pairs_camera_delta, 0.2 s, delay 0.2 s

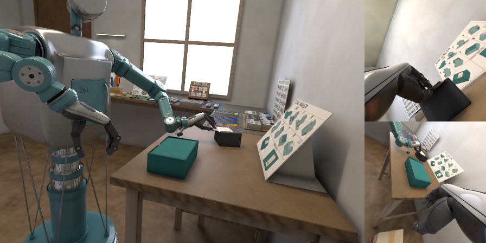R -226 76 545, -4 97 26, 88 -9 47, 52, tips 15 13 124, 21 80 125, 4 80 125. L 160 31 1086, 84 51 18, -53 83 17, 0, tips 17 -40 124, 24 -51 126, 4 -52 124. Base. Camera 1152, 8 -97 -23

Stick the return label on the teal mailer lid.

R: position x=+0 y=+0 z=+0 grip=-10 thumb thumb_x=+0 thumb_y=+5 thumb_z=+0 index index_x=+0 index_y=-5 index_z=+0 middle middle_x=+0 middle_y=-5 middle_z=+0 | L: position x=-7 y=-8 z=-4 rotation rx=+0.1 ry=+0.1 rz=+0.5 thumb thumb_x=+1 thumb_y=-18 thumb_z=-8 index index_x=-4 index_y=+15 index_z=-7 middle middle_x=+0 middle_y=+4 middle_z=-2 | base forward=+0 left=+0 turn_left=+0.0
